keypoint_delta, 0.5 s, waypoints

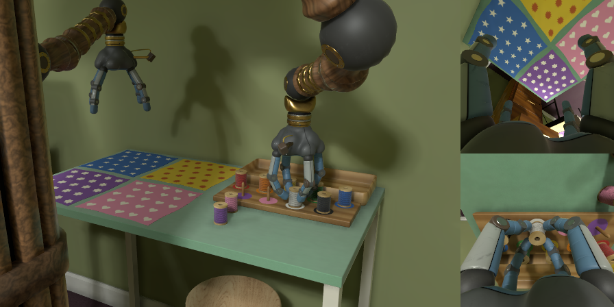R 172 397 1059, 0 100 0, -31 0 95, 40, tips 0 -29 178, 29 0 178, 0 30 178, -30 0 178. L -355 215 1371, 0 100 0, 89 0 -45, 195, tips 0 110 179, 110 0 179, 0 -110 179, -110 0 179. Base. Camera 1232, 0 27 96, 100 0 0

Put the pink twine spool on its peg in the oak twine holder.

R501484501500500492496500504t500497501i503500501m500502501r499500500 L500500500499500500499500500 B500500500
